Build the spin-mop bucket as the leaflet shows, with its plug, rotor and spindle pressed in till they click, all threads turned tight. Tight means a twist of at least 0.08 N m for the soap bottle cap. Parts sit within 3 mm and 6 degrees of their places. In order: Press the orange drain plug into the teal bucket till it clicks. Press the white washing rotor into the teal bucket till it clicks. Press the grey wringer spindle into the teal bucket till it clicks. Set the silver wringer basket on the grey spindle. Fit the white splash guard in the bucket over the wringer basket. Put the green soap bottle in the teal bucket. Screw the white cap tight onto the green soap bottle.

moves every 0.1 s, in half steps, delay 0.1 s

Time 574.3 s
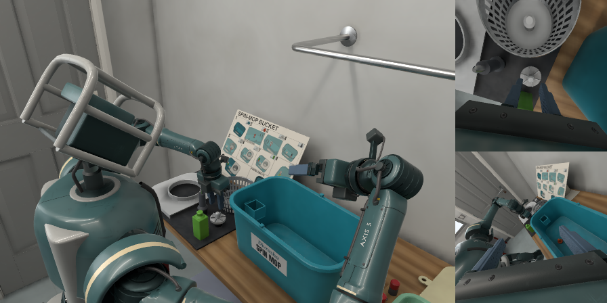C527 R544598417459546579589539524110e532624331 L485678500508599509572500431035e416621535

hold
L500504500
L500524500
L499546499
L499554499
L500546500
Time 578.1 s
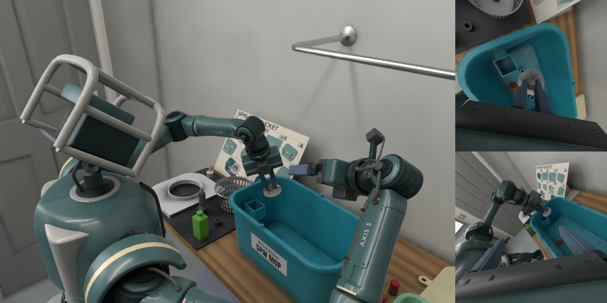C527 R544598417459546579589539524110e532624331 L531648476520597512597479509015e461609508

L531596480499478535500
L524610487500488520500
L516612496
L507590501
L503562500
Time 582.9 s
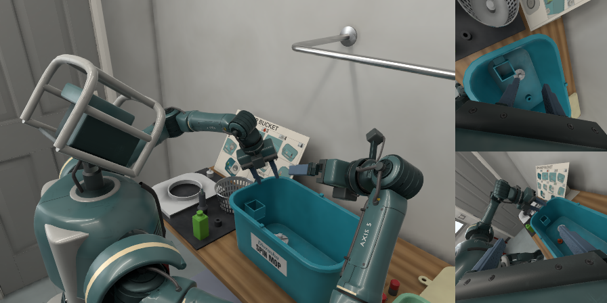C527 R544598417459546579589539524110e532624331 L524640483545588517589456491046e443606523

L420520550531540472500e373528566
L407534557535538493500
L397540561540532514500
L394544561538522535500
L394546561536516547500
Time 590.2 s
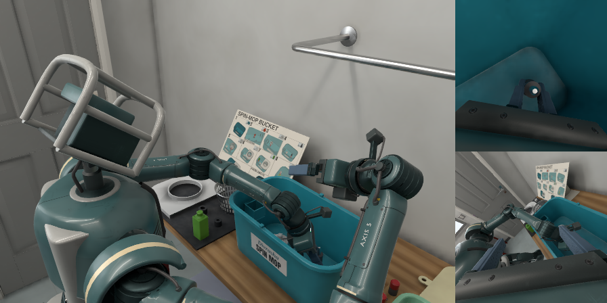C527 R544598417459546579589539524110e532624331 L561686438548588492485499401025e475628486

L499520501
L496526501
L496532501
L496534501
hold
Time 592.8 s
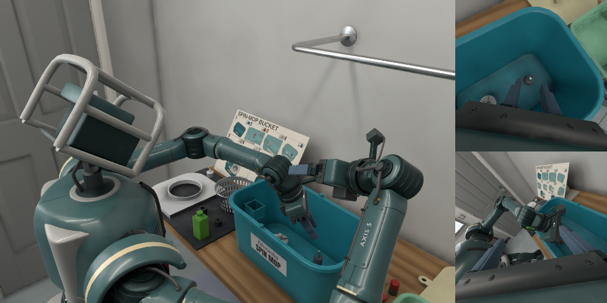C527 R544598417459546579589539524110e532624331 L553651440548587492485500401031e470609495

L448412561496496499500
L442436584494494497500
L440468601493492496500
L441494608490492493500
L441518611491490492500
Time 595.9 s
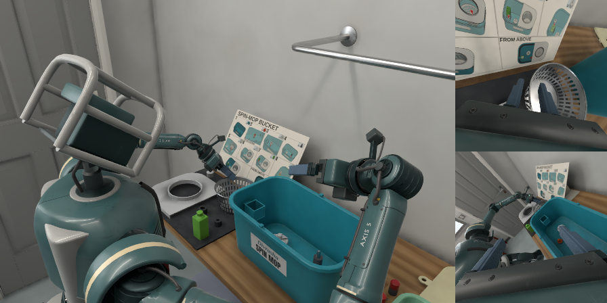C527 R544598417459546579589539524110e532624331 L501681548571570490511476404031e391629534

hold
hold
L500500500500500500469
hold
hold
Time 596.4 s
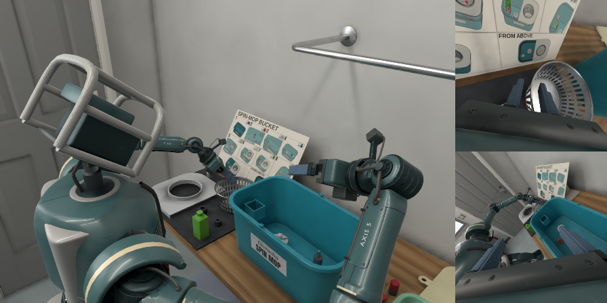C527 R544598417459546579589539524110e532624331 L502682548571570490511476404025e391629534

hold
hold
hold
hold
L500500500
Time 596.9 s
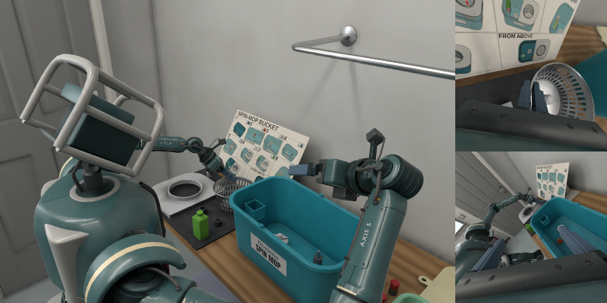C527 R544598417459546579589539524110e532624331 L502682548571570490511476404005e391629534

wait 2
L500474500
L500442500
L500406500
L500384500
L501372496
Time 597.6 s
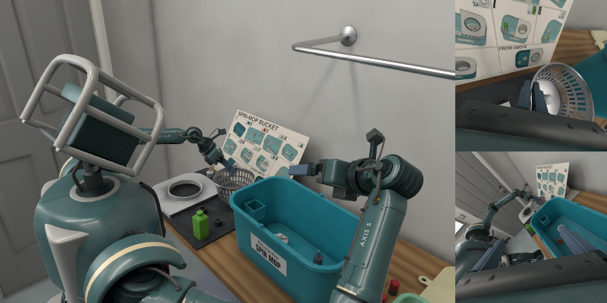C527 R544598417459546579589539524110e532624331 L502665548571570491511476403005e390625534

L506372491
Re501500501 L515376479e521468504
L525384463e535464504
L539404438
L553426418500500500500
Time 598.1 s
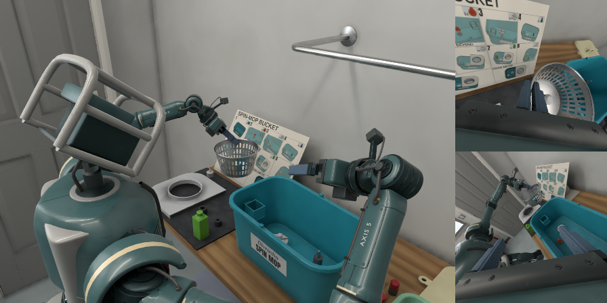C527 R544598417459546579589539524110e532624332 L507634540571570490511476403005e397618535

L565456404
L569480396
L570498395
L572506394e579482488
L570510392501500499500
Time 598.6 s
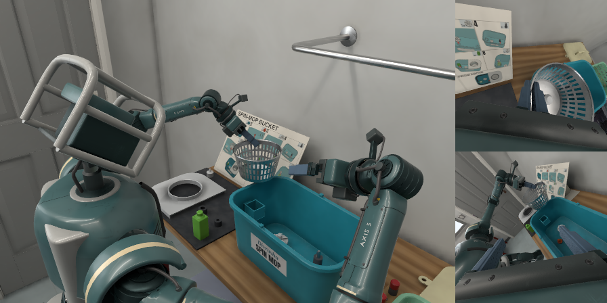C527 R544598417459546579589539524110e532624332 L525629513570570491511477403005e416613534

L570512392
L570512392
L569510394
L569512394e590484454
L569514394500502500500
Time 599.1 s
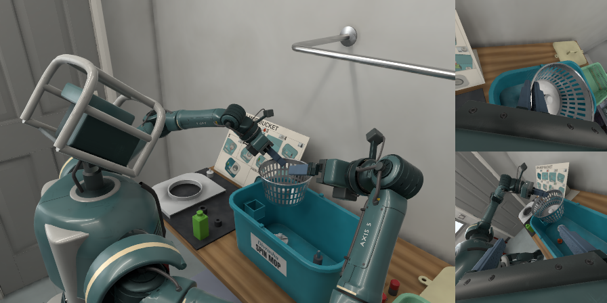C527 R544598417459546579589539524110e532624332 L543632484571570492511478403005e440609525

L569520396
L566532399500500500500
L559552409
L548568426
L530568456
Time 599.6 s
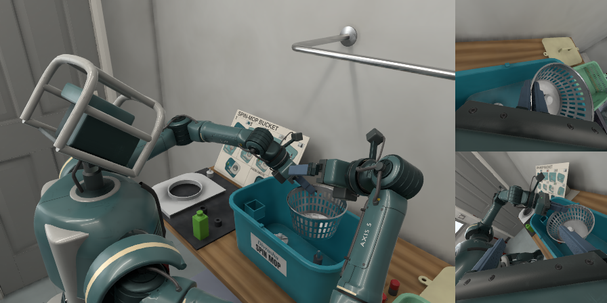C527 R544598417459546579589539524110e532624332 L559643459570571492511478403005e461611509

L513556484
L503532500
hold
hold
L500500500
L500502500
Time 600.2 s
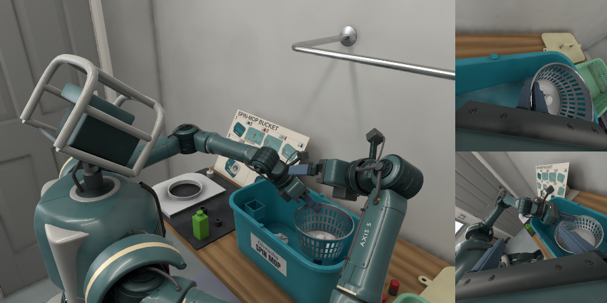C527 R544598417459546579589539524110e532624332 L561651456570571492511478403005e463615507

L500516500499500501500
L499532499497500503500
L499538499e499510501
Re500498497 L500534500e501510501
L499528501
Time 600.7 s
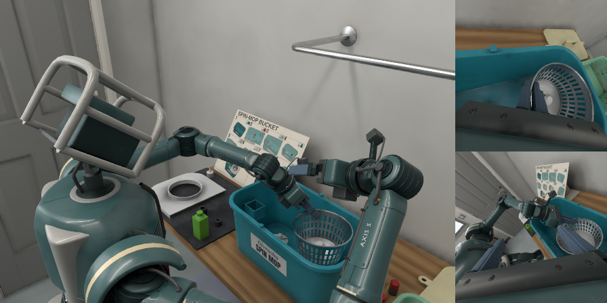C527 R544598417459546579589539524110e532624332 L561658456569571491511478403005e463618507

L499524501
L497518500
L500506500
hold
hold
L500500500500500500517
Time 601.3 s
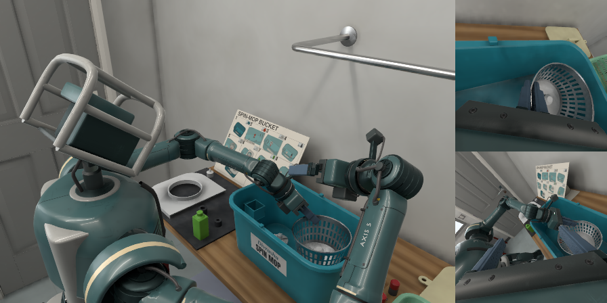C527 R544598417459546579589539524110e532624331 L561662456570571491511477403005e463620507

hold
hold
hold
hold
hold
L483482503
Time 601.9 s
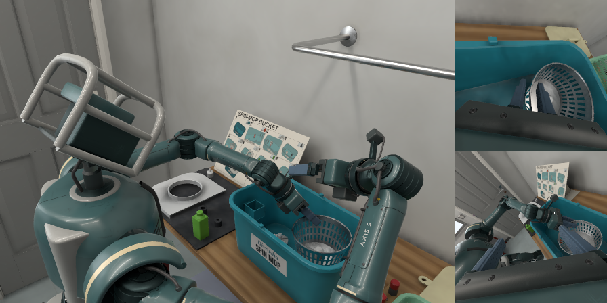C527 R544598417459546579589539524110e532624331 L561662456570571491511477403022e463620507

L462462504
L438436506
L419422510500500500506
L407418520501498501500
L401424532501496501500e429452548
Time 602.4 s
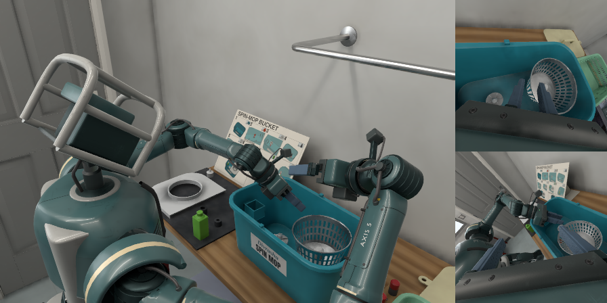C527 R544598417459546579589539524110e532624331 L544645459570571492512478403028e453612517

L398442551501486501500
L396464568503472503500
L400490587506456503500
L409512601507446504500e434492530
L417536609506438506500e444498523
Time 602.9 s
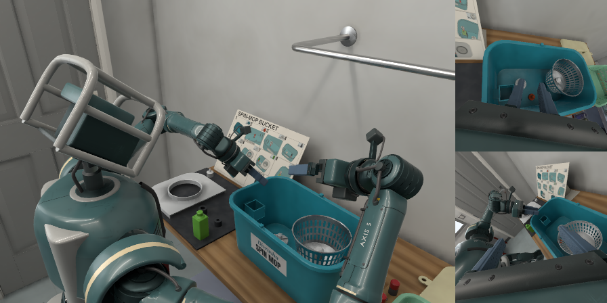C527 R544598417459546579589539524110e532624331 L518638479568572515539482410028e433606528

L423548612506434506500e456504516
L427556611507432507500
L427558611506432508500
L426560609506432508500
L426558606504432510500
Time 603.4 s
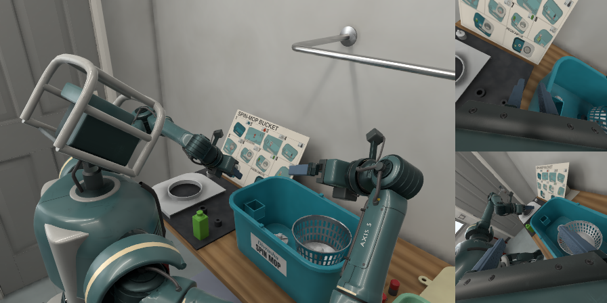C527 R544598417459546579589539524110e532624331 L498652507543574553584489447028e422610532

L424560605503432511500e475524509
L423560604501434510500e470520507
L424558602503438508500
L424558599500444508500
L430558596500458506500
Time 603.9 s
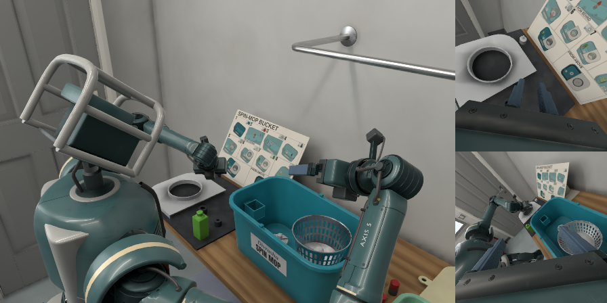C527 R544598417459546579589539524110e532624331 L479667535500575567600498502028e413617535

L437558589500472506500
L452550568500486503500
L470538544500494500500
L487520521
hold
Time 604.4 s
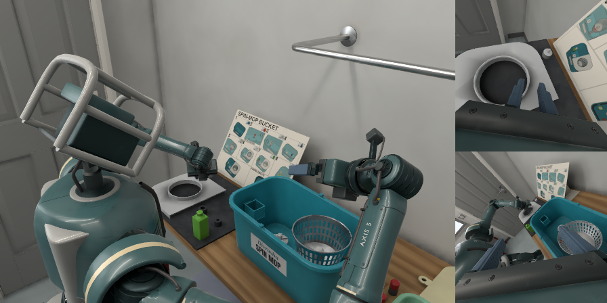C527 R544598417459546579589539524110e532624331 L468679551489574566599500516028e403622536

L500500500
hold
L500502500
L500518503
L499536510e501502501
L497552514500502500500
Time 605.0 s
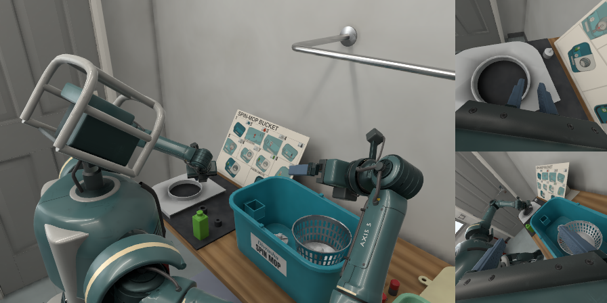C527 R544598417459546579589539524110e532624331 L467682551490575566599500516028e403622536

L497558517
L497552514
L499536510
L501518504
hold
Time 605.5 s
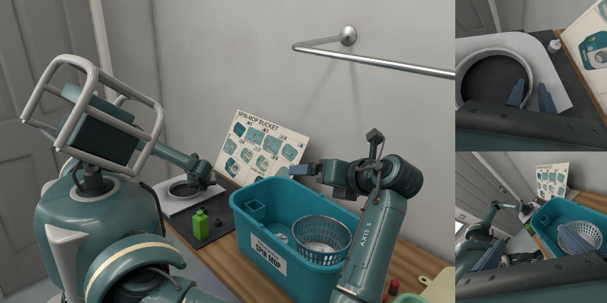C527 R544598417459546579589539524110e532624331 L467694555490574566599500515028e404625536

L500500500
L500500500500500500472
hold
L500500500
hold
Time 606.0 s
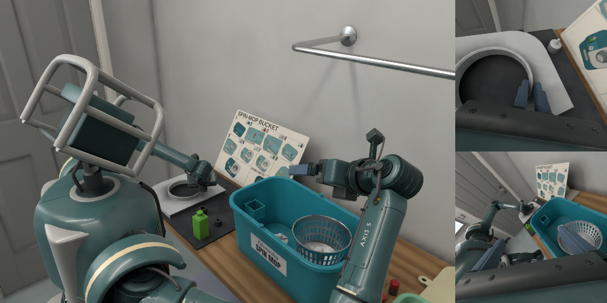C527 R544598417459546579589539524110e532624331 L467694555490574566599500515006e404625536

hold
hold
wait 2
L500472500
L499440499
L500406497
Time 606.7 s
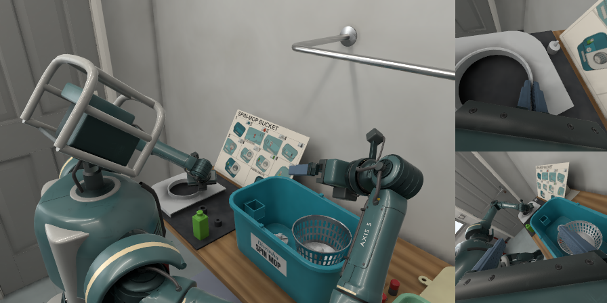C527 R544598417459546579589539524110e532624331 L467688555491575566599499515005e402624536

L501384496
L511374489501502501500e499456499
L521376473501506501500
L537388452501516501500
L551402432500526500500
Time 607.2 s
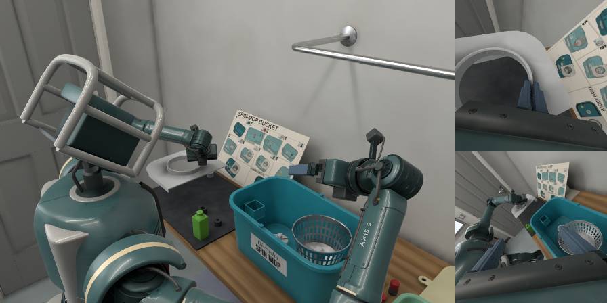C527 R544598417459546579589539524110e532624331 L471657549494574567600500509005e403614535

L559424415500538500500
L565442401501548501500
L562462392501556501500e541472493
L559474389500562500500e534474491
L550484392500564500500
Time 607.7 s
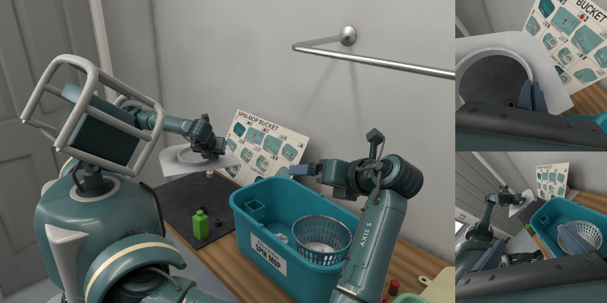C527 R544598417459546579589539524110e532624331 L487643523524574563593500464005e414606533

L543488399500566500500
L538490402500566500500
L535490405500566500500
L532488408500566500500e504496499
L528488412500566500500e497494500
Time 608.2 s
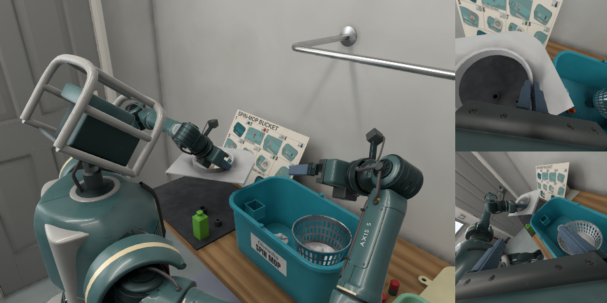C527 R544598417459546579589539524110e532624331 L497639497556574538556499417005e417605533

L525488418500566500500
L524488422500566500500
L524488428500564500500
L524488433500564500500
L524488439500566500500
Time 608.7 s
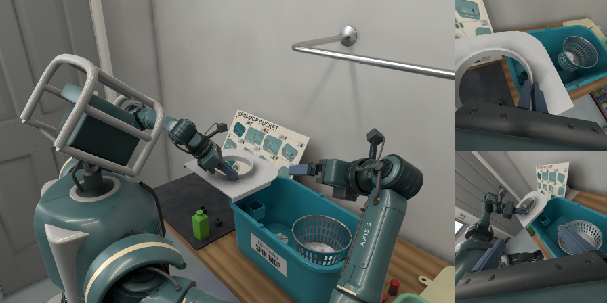C527 R544598417459546579589539524110e532624331 L503636476567574499499499400005e418607533

L524488445500566500500
L525488449501566499500e520508497
L525488452501566499500
L528488457501564499500
L531488460500564500500
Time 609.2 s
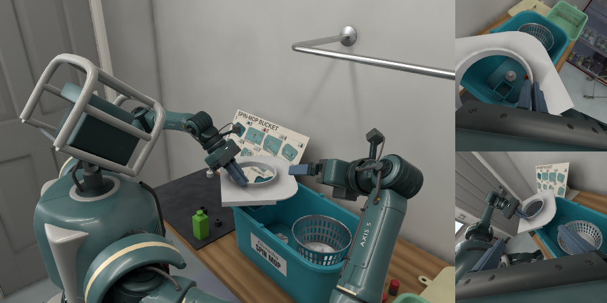C527 R544598417459546579589539524110e532624331 L510633462554574460442498418005e424610532

L535488464500566500500
L539488466501566499500
L551488463501566499500
L563486456501564499500
L576492446501556499500
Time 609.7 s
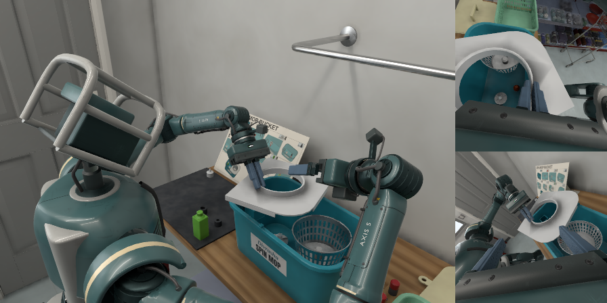C527 R544598417459546579589539524110e532624331 L522630452521573436406497466005e448614521

L586498436501546499500
L585520432500532497500
L577544433500518497500
L554558455
L528556480
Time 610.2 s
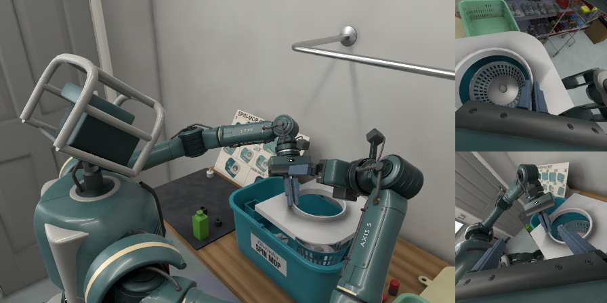C527 R544598417459546579589539524110e532624331 L541637435503573432400497493005e470615496

L510538499
hold
L500502503501500499500
hold
L501500501
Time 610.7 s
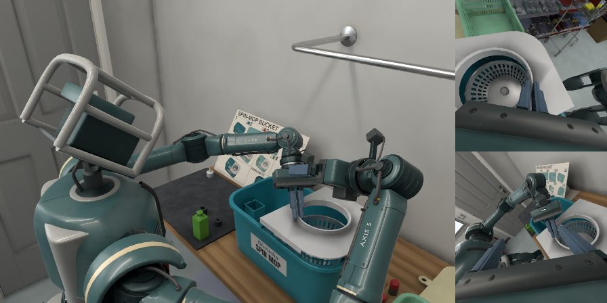C527 R544598417459546579589539524110e532624331 L542642435504573432400498492005e471618496

L503512500
L504526499501498496500
L504534499
L501532501
L500524503
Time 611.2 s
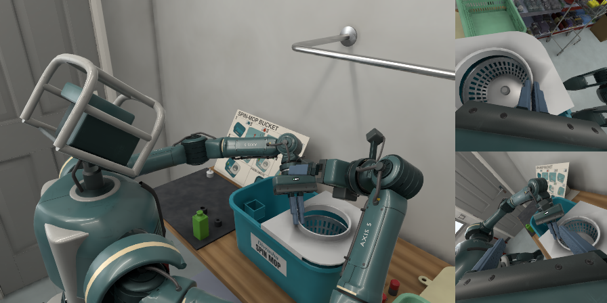C527 R544598417459546579589539524110e532624331 L543648435506574433400499491005e470621497

L500516503
L499510501
hold
hold
L500500500500500500517
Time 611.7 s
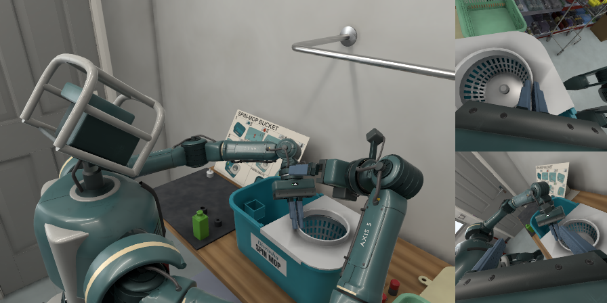C527 R544598417459546579589539524110e532624331 L543651435506574432400499491005e470623497

hold
hold
hold
hold
hold
L493482510
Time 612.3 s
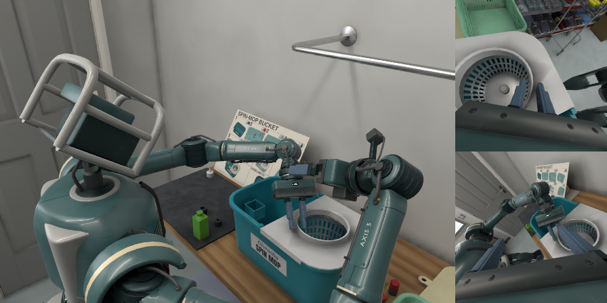C527 R544598417459546579589539524110e532624331 L543651435506574432400499491022e470623497

L482468521500500500540
L455470540501496499500
L428484555500492500500
L413494565500484500500e413502599
L406500567501476501500
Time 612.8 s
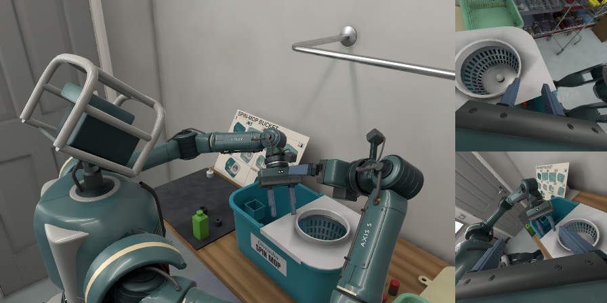C527 R544598417459546579589539524110e532624331 L530645446511574433401500484053e457622514

L403502567501472501500
L404504568500470500500
L404506568500468500500
L404506568501468501500
L404506568501468501500
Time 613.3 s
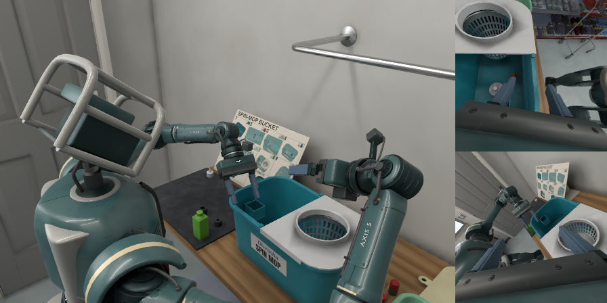C527 R544598417459546579589539524110e532624331 L504646464529575440410501457062e424622533

L404506568501468501500
L404510568501470501500
L404516568500472503500
L407532565499476501500
L414550558500482500500
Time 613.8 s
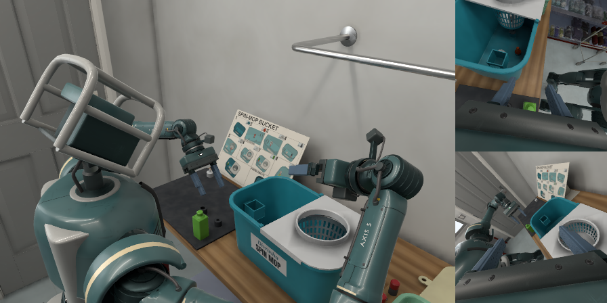C527 R544598417459546579589539524110e532624331 L479650482543575450424500435062e385622534

L437572538501490501500
L462588519
L487580504
L500556497
L504528496
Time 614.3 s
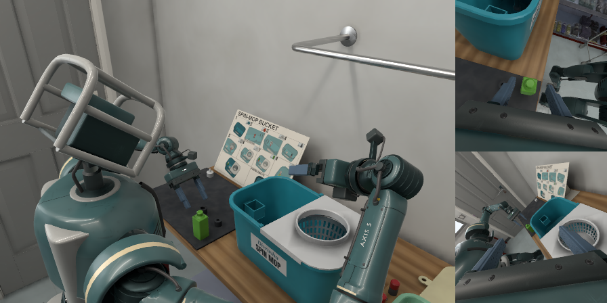C527 R544598417459546579589539524110e532624331 L470669487545576452427500431062e372623529

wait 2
L500500500
L501502499
L503516497
L506534494
L510550490500498500500
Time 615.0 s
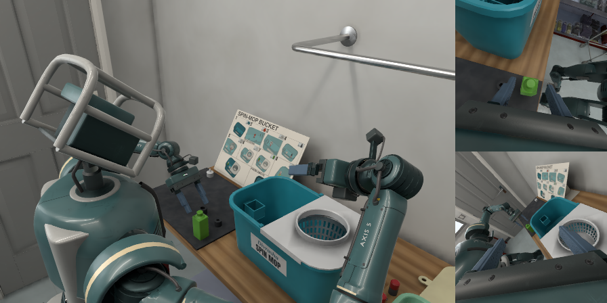C527 R544598417459546579589539524110e532624331 L471672487545576453427500431062e373624530

L511556489
L510550490
L507534493
L503518497
hold
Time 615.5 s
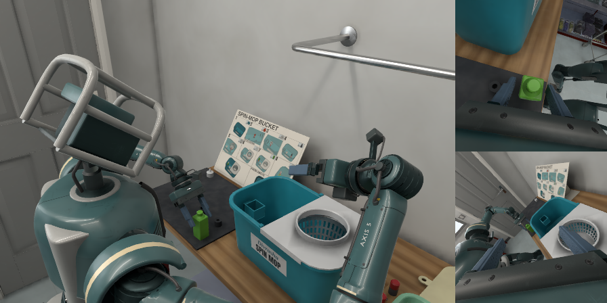C527 R544598417459546579589539524110e532624331 L473684484545576453428500431062e377627531

L500500500
L500498500500500500474
hold
hold
L500500500
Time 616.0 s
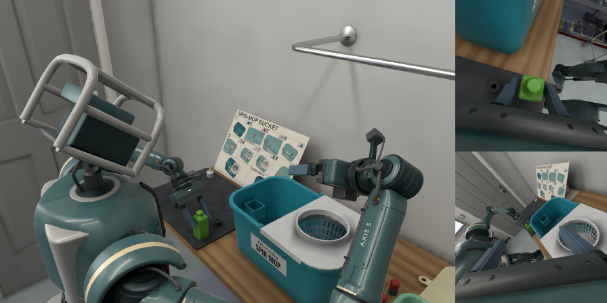C527 R544598417459546579589539524110e532624331 L473684484545576453428500431045e377627531

hold
hold
hold
hold
L500476500
L500446500
